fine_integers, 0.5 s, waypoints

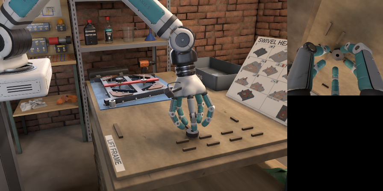R 588 -331 63, 7 -19 -98, 38 91 -15, 53, tips 0 -35 147, 33 -11 146, 20 28 146, -20 28 146, -32 -10 146. Base. Camera 256 -935 394, 27 91 -33, 95 -30 -4
58813,-33063,6252,5753,29648,-2673,5321,0,-3485,14657,3297,-1106,14640,2041,2776,14643,-2000,2814,14614,-3246,-1037,14608,0,0,0

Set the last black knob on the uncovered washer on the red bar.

58881,-32739,3135,5750,29570,-2660,5287,0,-3448,14632,3245,-1164,14612,2043,2748,14643,-1934,2879,14609,-3287,-987,14616,10,-1,-4
